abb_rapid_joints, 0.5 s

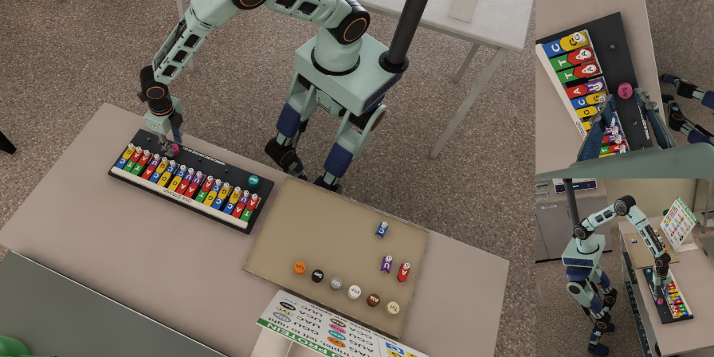R joints 15 49 -10 93 11 39 39, 527 -206 71, 0 0 -100, -94 -35 0, 44. Torso joints 414. Base. Camera 857 513 1188, -36 -33 -87, -71 71 2
MoveAbsJ [15.5,48.7,-9.7,93.0,11.4,39.2,38.8], vmax, fine, tool0;
g_MoveTo 43.9;
Set_torso [413.7];
Set_base [0.0,0.0,0.0];

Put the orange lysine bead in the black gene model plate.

MoveAbsJ [3.8,43.5,-9.4,100.6,10.7,36.9,50.3], vmax, fine, tool0;
Set_base [-0.1,0.0,0.0];
